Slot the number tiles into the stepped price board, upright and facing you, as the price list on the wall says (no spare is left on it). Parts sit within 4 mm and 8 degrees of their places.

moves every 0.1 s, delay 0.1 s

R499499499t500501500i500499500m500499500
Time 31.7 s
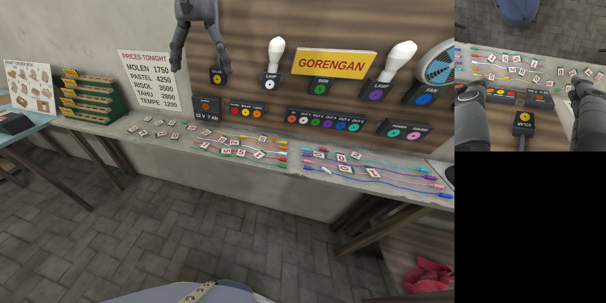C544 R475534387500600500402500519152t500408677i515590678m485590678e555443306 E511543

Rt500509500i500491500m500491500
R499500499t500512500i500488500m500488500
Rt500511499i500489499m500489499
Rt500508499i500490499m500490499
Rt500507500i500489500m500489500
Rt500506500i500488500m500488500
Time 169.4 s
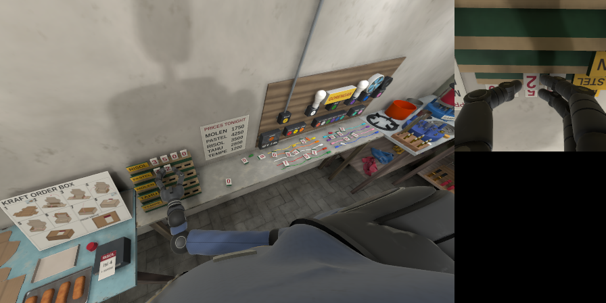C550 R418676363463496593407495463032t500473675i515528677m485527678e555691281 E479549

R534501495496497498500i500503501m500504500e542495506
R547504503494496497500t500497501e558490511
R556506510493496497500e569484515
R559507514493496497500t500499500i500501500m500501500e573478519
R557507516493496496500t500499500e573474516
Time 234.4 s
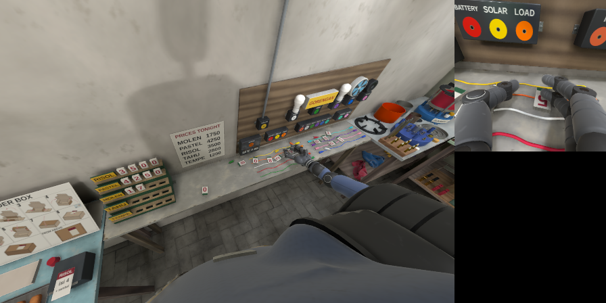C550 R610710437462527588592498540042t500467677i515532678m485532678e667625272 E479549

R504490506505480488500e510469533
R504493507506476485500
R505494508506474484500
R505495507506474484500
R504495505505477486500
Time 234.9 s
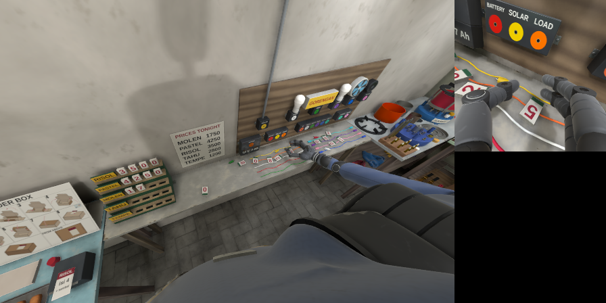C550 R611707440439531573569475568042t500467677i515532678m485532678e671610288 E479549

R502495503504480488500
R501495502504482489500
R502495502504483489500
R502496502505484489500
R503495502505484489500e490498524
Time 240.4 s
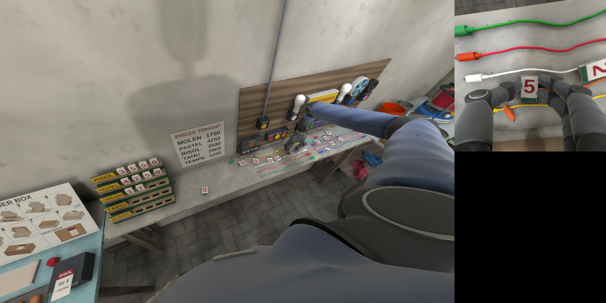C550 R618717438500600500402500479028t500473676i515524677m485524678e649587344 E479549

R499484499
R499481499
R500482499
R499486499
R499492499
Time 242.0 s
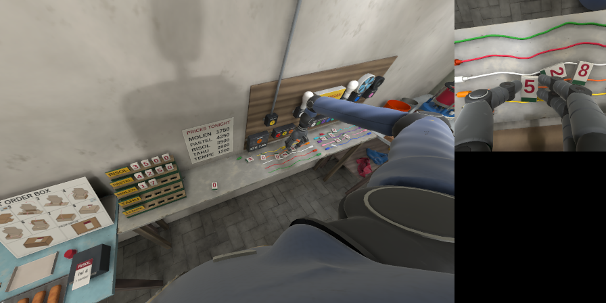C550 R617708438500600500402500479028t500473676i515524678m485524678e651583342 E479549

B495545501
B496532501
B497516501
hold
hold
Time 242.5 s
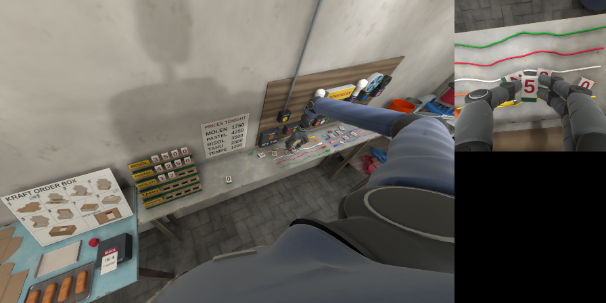C550 R620708439500600500402500479028t500473676i515524678m485524678e653584344 E479549

hold
R496495498
hold
hold
hold
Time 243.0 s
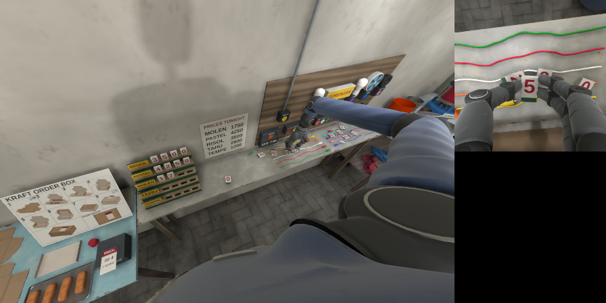C550 R618708438500600500402500479028t500473676i515524678m485524678e651583342 E479549

hold
hold
R494497496500502502500
R486495492500504504500
R474492486499507507500
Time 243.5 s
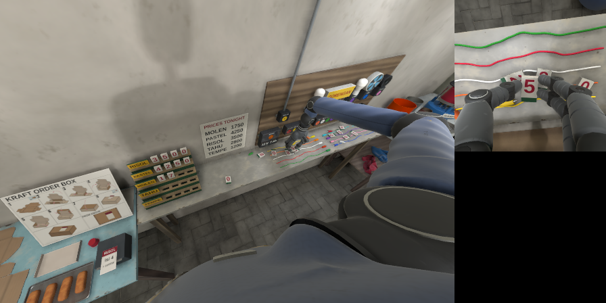C550 R617708438499600500402499480028t500473676i515524678m485524678e651583342 E479549

R462490481498511511500
R453490477497514514500
R446490474497516517500
R443490472497517518500
R444490472496517519500
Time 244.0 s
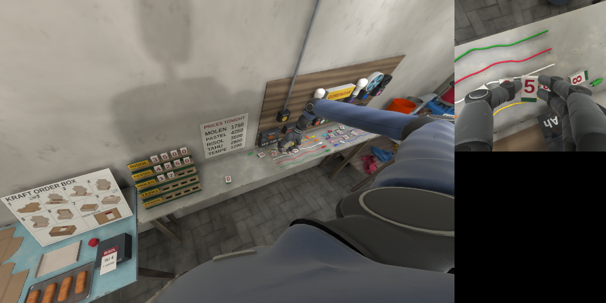C550 R596705428479598499402479502028t500473676i515524678m485524678e657583336 E479549

R443490472496516520500e512496485
R443491473496516520500
R442492472495516520500
R442492472495516520500
R442492472495516521500
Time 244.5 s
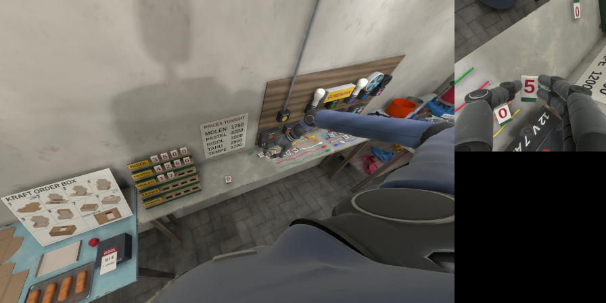C550 R565700414448586503419450532028t500473676i515524678m485524678e663581328 E479549

R442492472495516522500
R443493472494516523500
R443493472493517523500
R442492471493517524500
R442492470493518524500e497528490
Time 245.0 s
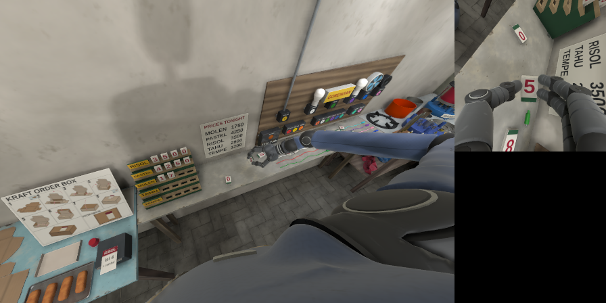C550 R534696400423562514455432558028t500473676i515524678m485524678e666586321 E479549

R442492470493518525500e493536491
R442491470493519525500
R442490469493519524500
R443490469492519523500
R445490471492519521500e474566480
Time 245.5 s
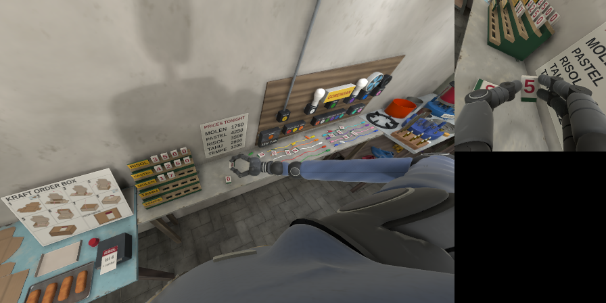C550 R503691386411530535507433574028t500473676i515524678m485524678e662606316 E479549

R448490473493519519500e468566481
R452491476493518518500e464566478
R457493478493516516500e462565473
R459493479494515515500e458564469
R460492481494515514500e453559475
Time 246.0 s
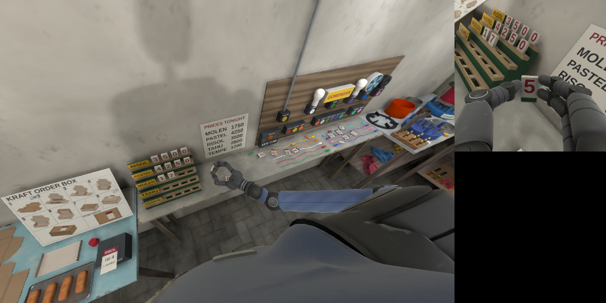C550 R477686373420508559550454574028t500473676i515524678m485524678e646640305 E479549

R461492484495515513500e449550488
R462492485495514512500e446544495
R462493486495513512500e443544487
R463494487495513512500e440545475
R464494488495513511500e437543468
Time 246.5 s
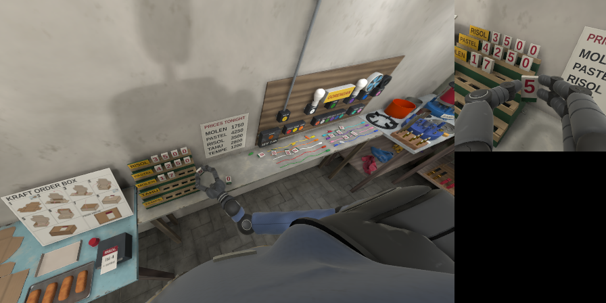C550 R458682366436498577575476562028t500473676i515524678m485524678e619667297 E479549

R464493489495513511500e435539466
R463494493495513511500e431535467
R461496497495513511500e427530469
R465498500496511509500
R476499504497507505500
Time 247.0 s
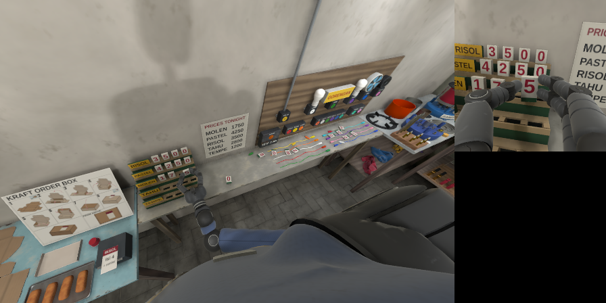C550 R439680363456494590590499544028t500473676i515524678m485524678e583687280 E479549

R488501506498503502500
R495501505499501501500
R497501503
hold
hold
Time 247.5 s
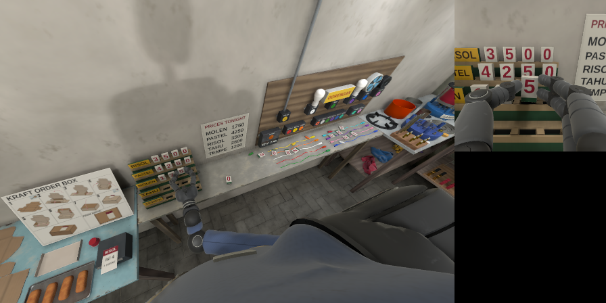C550 R433681366463495593593505537028t500473676i515524678m485524678e571690276 E479549

hold
hold
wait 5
R499500499
R499500500
R499500501
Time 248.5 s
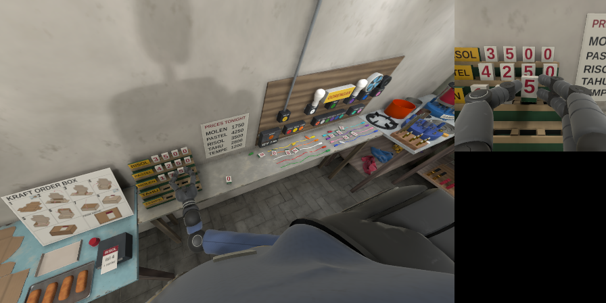C550 R433681366463495593593505537028t500473676i515524678m485524678e571690276 E479549

R498500501500499501500
R498501501
R499502502500500500500
R499502501
R499503500
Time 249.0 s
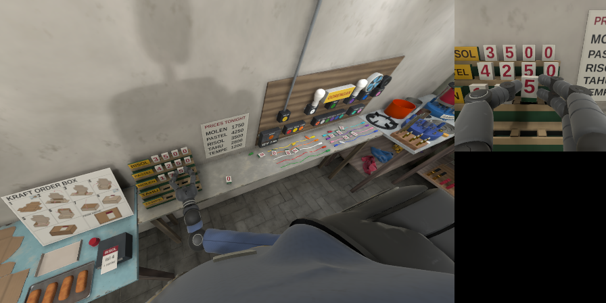C550 R432682367462495592592506538028t500473676i515524678m485524678e571690277 E479549

R499503499
R499502499
R500501499
R500501499
R499502499
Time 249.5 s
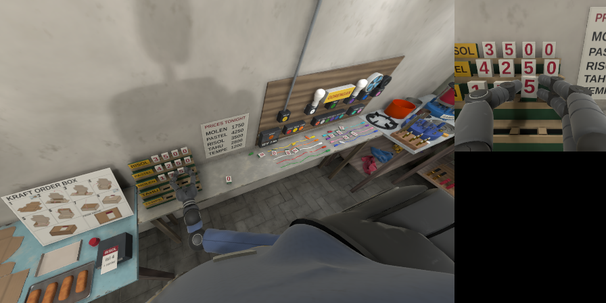C550 R432684367462495593592506538028t500473676i515524678m485524678e571690277 E479549

R499503499e501499503
R499504499e501499503
R500504499e501500502
R499503499t500508498i500494498m500494498
R499501499t500501500i500499500m500499500
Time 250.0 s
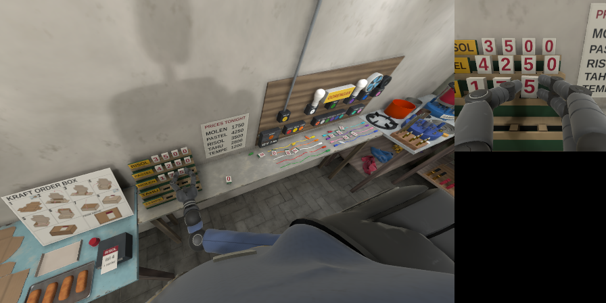C550 R432686367462495593592506538028t500473676i515524678m485524678e571690277 E479549

Rt500499500i500501500m500501500
Rt500498500i500502500m500502500
R499499499m500502500
hold
hold
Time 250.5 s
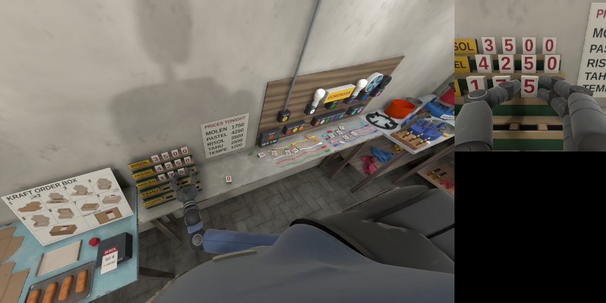C550 R432686368462495593592505538033t500470676i515526678m485525678e570690278 E479549

Rt500500499m500501500
hold
Rm500502500
hold
hold
